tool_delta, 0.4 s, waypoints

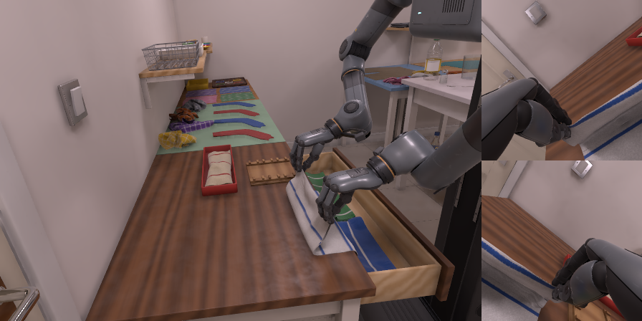R 151 423 867, -35 94 -3, -93 -35 -8, 0, tips 15 37 125, 24 51 125, 6 53 126, -13 47 121. L 170 421 614, -36 93 -3, 93 36 8, 0, tips 15 -39 124, 24 -52 125, 6 -51 125, -13 -48 121. Base. Camera 1325, -3 41 91, 100 8 0

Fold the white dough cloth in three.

R501475512490501500500t505531486i499484493m500488493r500500500 L499526512510500500500t505470486i499519492m500509495r499500500
